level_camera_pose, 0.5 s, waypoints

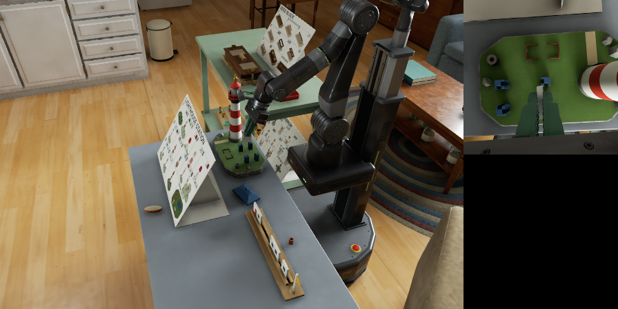R 57 874 1202, -35 93 -13, -33 0 95, 5. Base. Camera 1739, 0 63 77, 100 1 0
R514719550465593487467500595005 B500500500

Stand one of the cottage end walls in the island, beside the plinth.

R514720551464593489470500595000
